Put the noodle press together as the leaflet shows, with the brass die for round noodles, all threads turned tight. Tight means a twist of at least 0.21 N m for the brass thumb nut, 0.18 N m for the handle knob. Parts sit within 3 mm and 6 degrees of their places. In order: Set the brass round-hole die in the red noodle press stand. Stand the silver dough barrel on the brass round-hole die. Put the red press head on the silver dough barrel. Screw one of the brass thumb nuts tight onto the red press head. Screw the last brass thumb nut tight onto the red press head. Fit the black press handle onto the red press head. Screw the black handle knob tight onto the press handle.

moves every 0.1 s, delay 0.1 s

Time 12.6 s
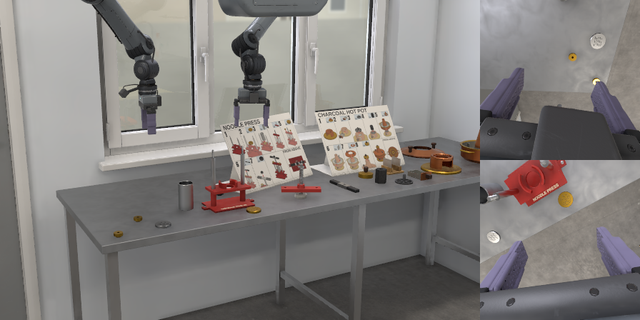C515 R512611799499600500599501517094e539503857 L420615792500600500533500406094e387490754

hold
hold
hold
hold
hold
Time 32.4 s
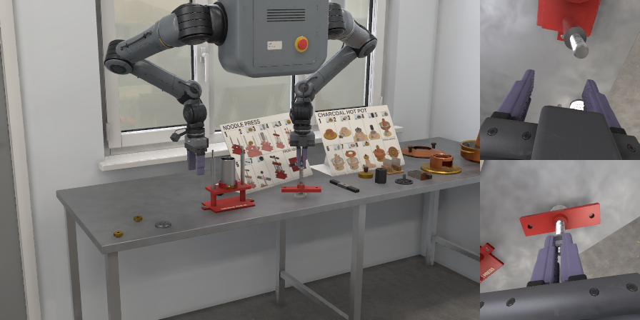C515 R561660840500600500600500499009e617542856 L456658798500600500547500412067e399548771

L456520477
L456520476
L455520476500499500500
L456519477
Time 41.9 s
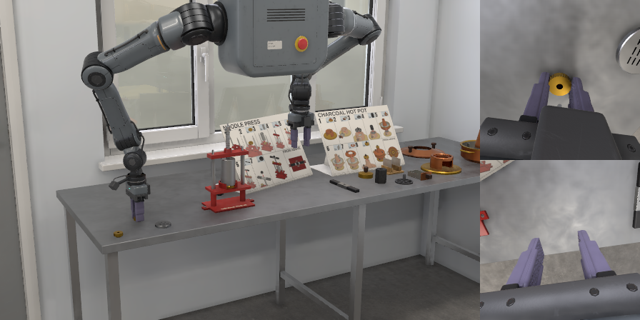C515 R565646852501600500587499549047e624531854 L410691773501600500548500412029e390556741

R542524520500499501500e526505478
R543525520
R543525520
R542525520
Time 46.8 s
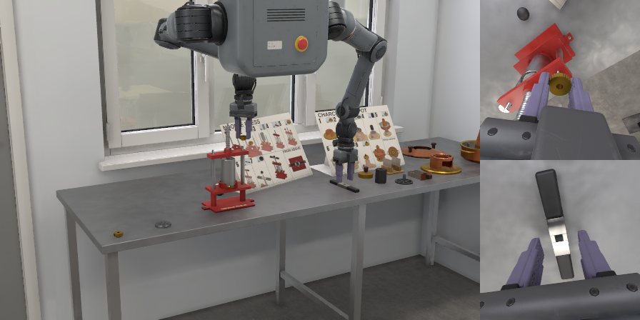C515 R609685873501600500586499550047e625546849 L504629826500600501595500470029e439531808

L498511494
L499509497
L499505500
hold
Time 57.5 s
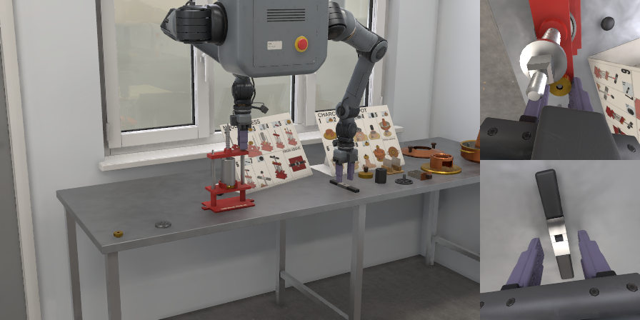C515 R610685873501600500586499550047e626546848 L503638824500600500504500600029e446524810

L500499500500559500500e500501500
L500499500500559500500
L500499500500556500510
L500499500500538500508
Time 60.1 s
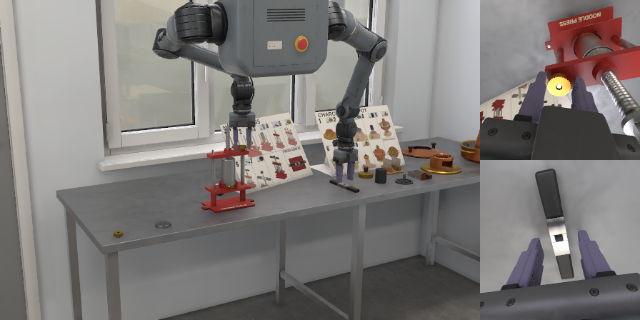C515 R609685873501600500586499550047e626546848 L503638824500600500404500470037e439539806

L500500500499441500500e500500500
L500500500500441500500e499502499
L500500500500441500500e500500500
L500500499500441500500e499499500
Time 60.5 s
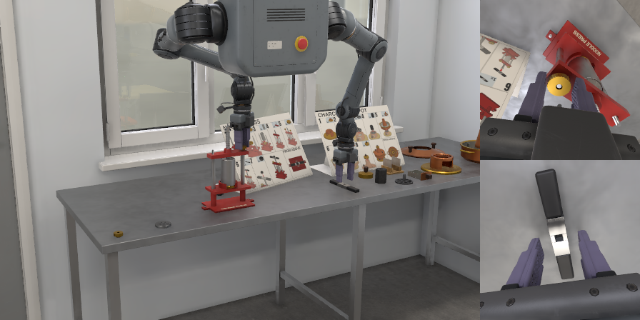C515 R609685873501600500586499550047e626546848 L503638824500600500463500407037e438540806

L500500500500441500500e500500500
L500500500499441500500e502499501
L500500500499441500500e500501500
L500500500500441500500e499499500
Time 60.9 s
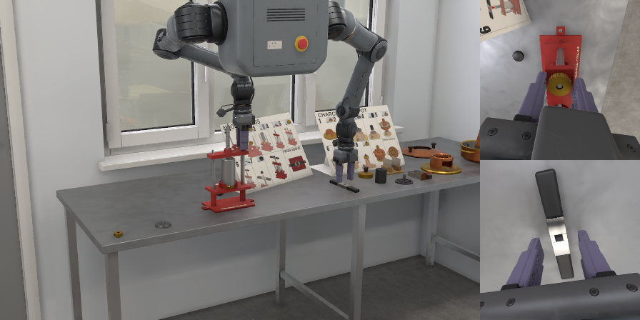C515 R609685873501600500586499550047e626546848 L503638824500600500550499413037e439540806

L500500500500444500481e499502499
L500500500500463500500
L500500500500483500500
L500500500500494500500
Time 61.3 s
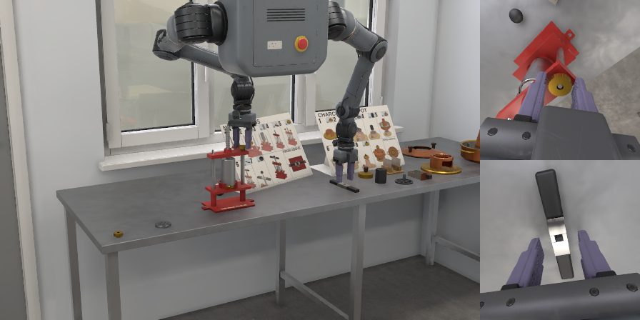C515 R609685873501600500586499550047e626546848 L503638824500600500593500463037e438541805

hold
hold
hold
hold
L500500500500525500500
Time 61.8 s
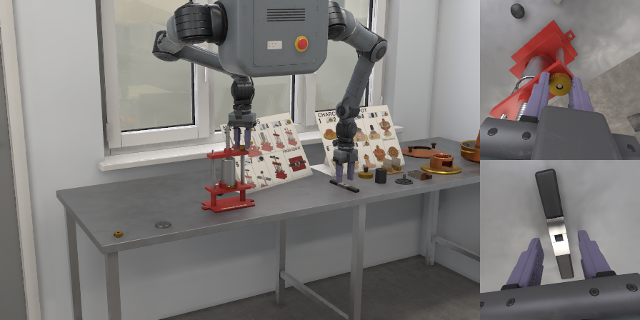C515 R610685873501600500586499550047e626546848 L503638824500600500594500466029e438541805

L500500501500550500500e505484506
L500500501500559500500
L501500501501559500500
L501500501501559500500e508479506
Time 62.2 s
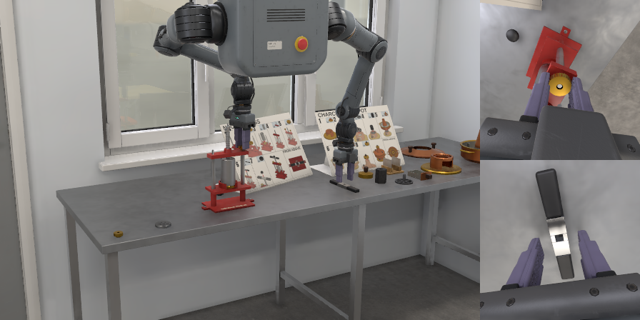C515 R609685873501600500586499550047e626546848 L503638824500600500549499413029e440534807

L501500501500559500500
L501500500501559500500
L501500500501559500500e512479505
L501500500500560500500e508488503
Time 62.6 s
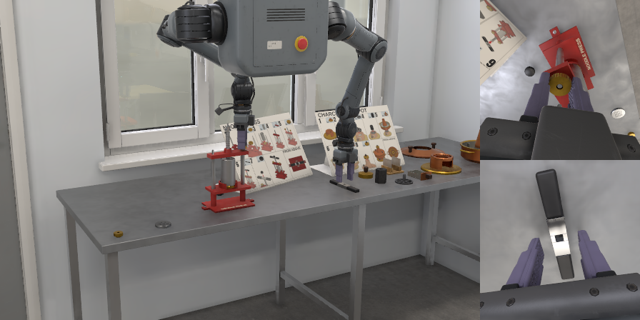C515 R609685873501600500586499550047e625546848 L503638824500600500463500407029e445525810

L501500500500560500500e503495501
L501500500501559500500e500497500
L501500500501559500500e500501500
L500500500500559500500e497501499
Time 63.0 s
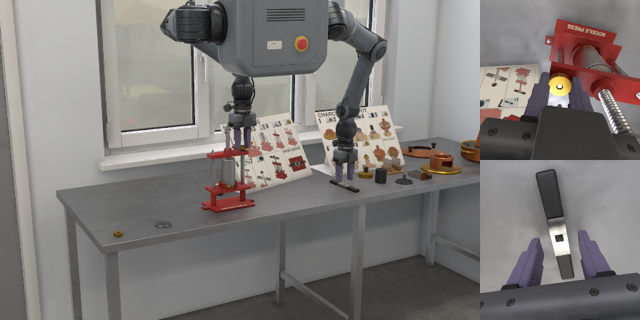C515 R609685873501600500586499550047e626546848 L503638824500600500404500471029e446524810

L500500500500559499500e499500500
L500500499500559500500e500500500
L500500500500559500500e498503499
L500500500500559500500e500500500
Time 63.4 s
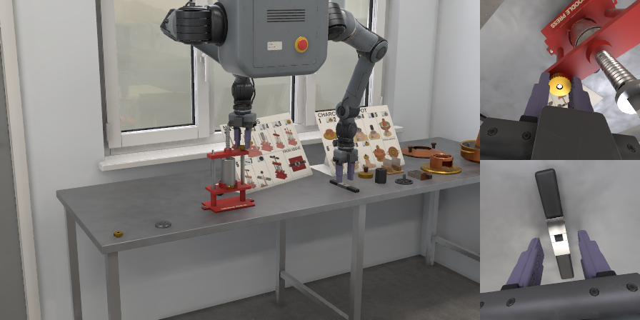C515 R610685873501600500586499550047e626546848 L503638824500600500418500557029e446525810

L500500500500559500500e500499500
L500500500500559500500e500499500
L499500500500559500500e500498500
L499500500500560500500e500499500
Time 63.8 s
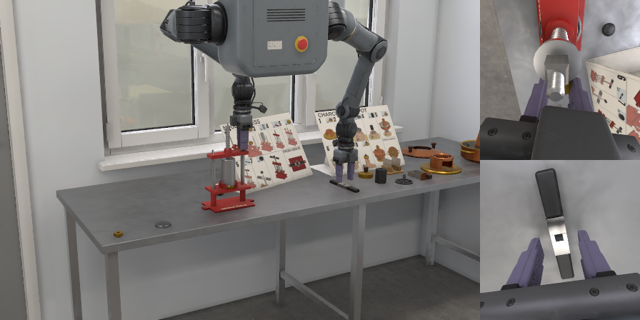C515 R610685873501600500586499550047e626546848 L503638824500600500492500600029e446524810

L499500500500560500500e500501500
L499500500500559500500e500498500
L500500501500556500510
L500500501500537500509
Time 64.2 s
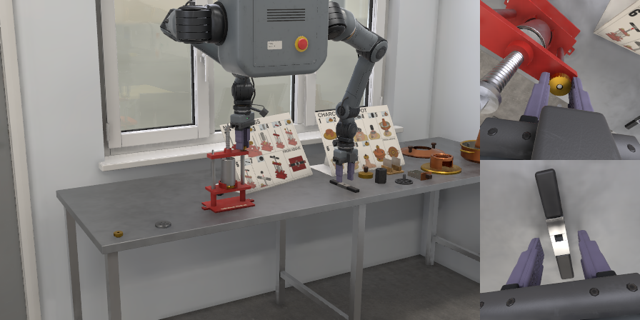C515 R610685873501600500586499550047e626546848 L503638824500600500573500568029e447522811

L500500501500517500500
hold
L500500501501501500500
hold
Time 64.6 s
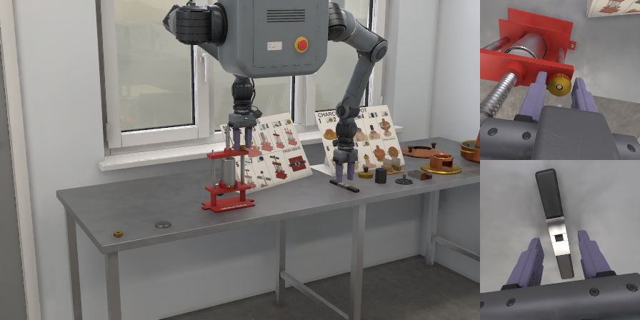C515 R609685873501600500586499550047e626546848 L503638824500600500588500548038e448521811

L500500499500500500500
hold
hold
L500500500500475500500
L500500500500450500500
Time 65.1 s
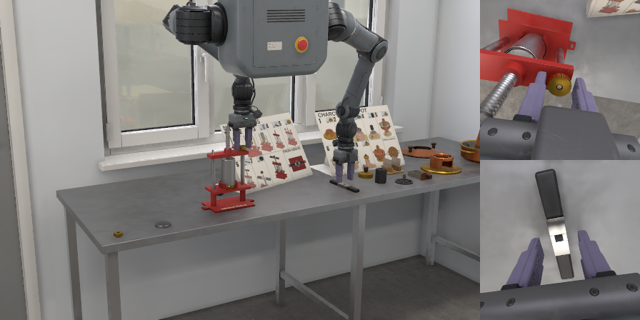C515 R609685873501600500586499550047e626546848 L503638824500600500585500552038e447522811

L500500500499442500500
L500500500500441500500
L500500500500441500500
L499500500500441500500
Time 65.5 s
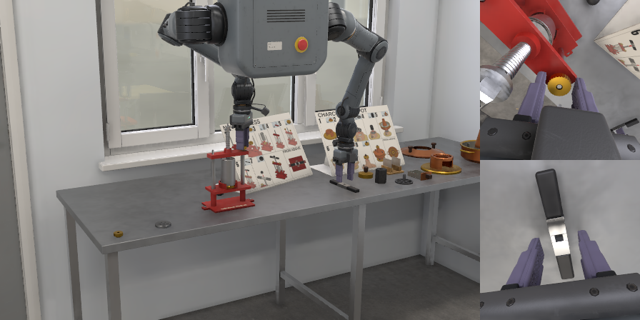C515 R609685873501600500586499550047e626546848 L503638824500600500514500599038e442531809

L500500500500441500500
L500500500500441500500
L500500500500441500500
L500500500500441500500e498507497
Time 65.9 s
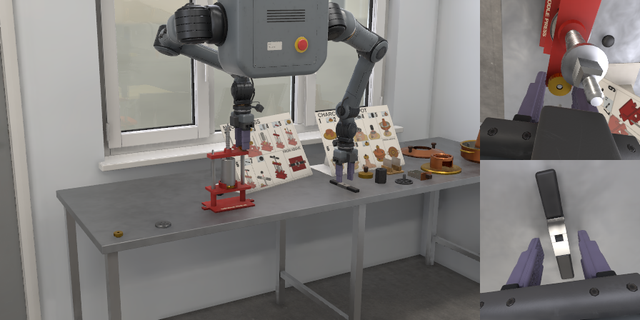C515 R610685873501600500586499550047e626546848 L503638824500600500432500573038e438540806

L500500500500441500500e501502499
L500500501500441500500e502498501
L500501499499441500500e501498501
L500500499500441500500e500500500
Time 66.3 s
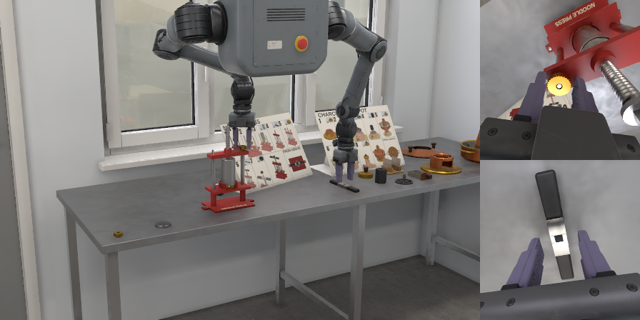C515 R609685873501600500586499550047e626546849 L503638824500600500400500492038e439539806

L500500500500441500500e502499501
L500500500500441500500e501502500
L500500500500441500500e500501500
L500500500500441500500e499502499
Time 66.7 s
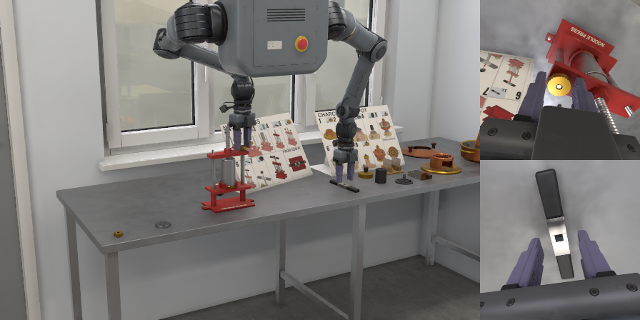C515 R609685873501600500586499550047e626546848 L503638824500600500443500418038e439540806

L500499500499441500500e500499500
L500500500499440500500e500499500
L500500500500440500500e499499500
L501500500500441500500e501498501
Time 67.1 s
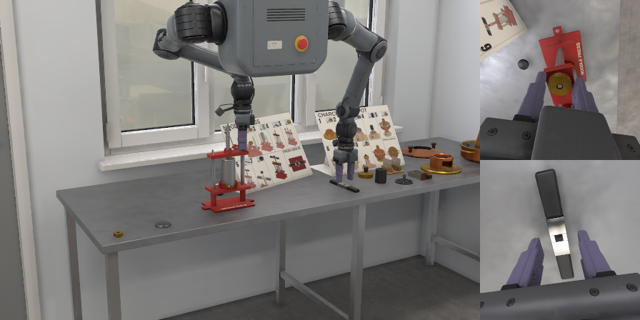C515 R609685873501600500586499550047e625546849 L503638824500600500530500405038e439540806

L500500500500441500500e500501500
L500500500500445500480e499503499
L500500500500463500500
L500500500500483500500
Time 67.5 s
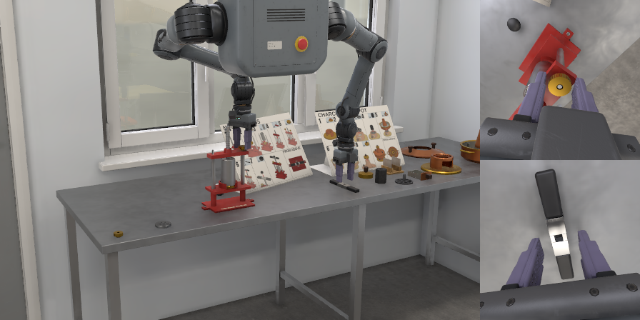C515 R609685873501600500586499550047e626546848 L503638824500600500590500457038e438541805

L500500500500494500500
hold
hold
hold
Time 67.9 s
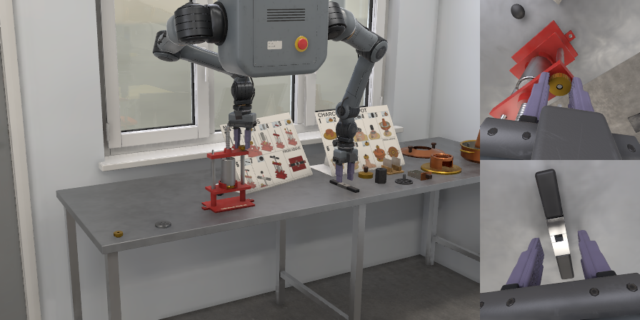C515 R609685873501600500586499550047e626546848 L503638824500600500594500466029e438541805

hold
L500500500500525500500e503489504
L500500500500550500500
L500500500500558500500
L500500500500559500500e507480506
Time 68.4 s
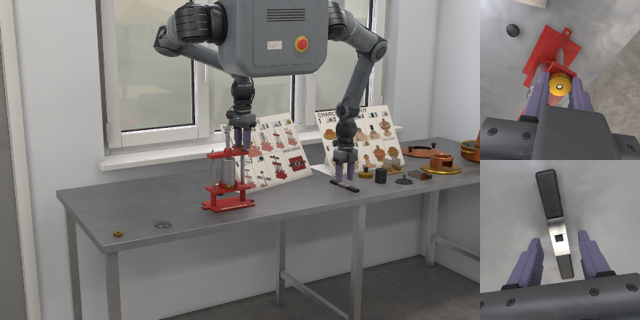C515 R609685873501600500586499550047e626546848 L503638824500600500559500419029e440536807

L500500500500560500500
L500500500500559500500
L500500500500559500500e510480505
L500500500501559500500
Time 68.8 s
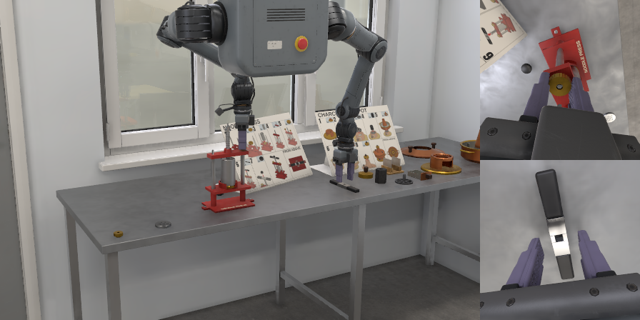C515 R609685873501600500586499550047e625546849 L503638824500600499474500404029e444527809

L500500500501559500500e505491502
L500500500501559500500e503499501
L500500500500560500500e503497501
L500500500500560500500e500499500
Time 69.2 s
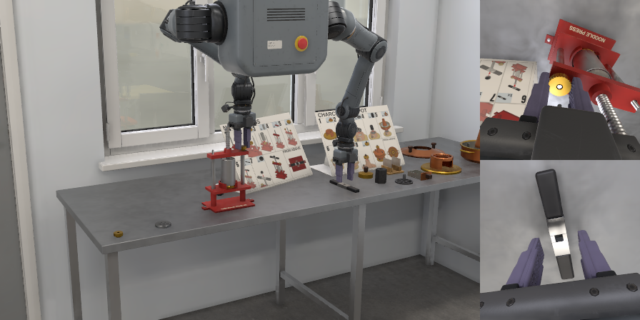C515 R609685873501600500586499550047e625546849 L503638824500600500408500460029e446524810

L500500500501559500500e497503499
L500500500501559500500e500501500
L500500500500559500500e500499500
L500500500500559500500e500501500
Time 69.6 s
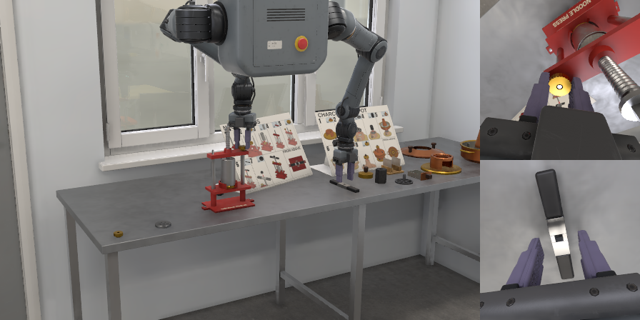C515 R609685873501600500586499550047e626546849 L503638824500600500412500547029e446524810

L500500500500560500500e500501500
L500500500500560500500e500499500
L500500500500559500500e500499500
L500500500500559500500e501499500
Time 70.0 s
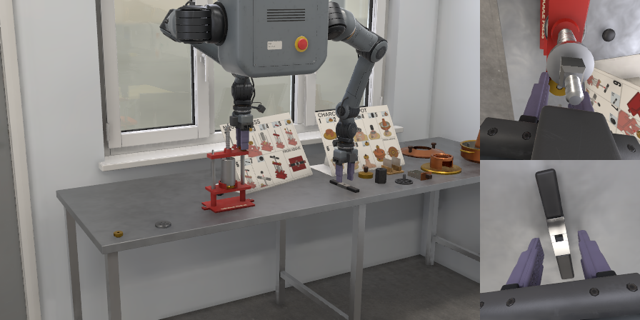C515 R609685873501600500586499550047e626546848 L503638824500600500482500598029e446524810

L500500500500559500500e501499500
L500500500500559500500e500501500
L500500500501560500500
L500500500501556500510e509488503
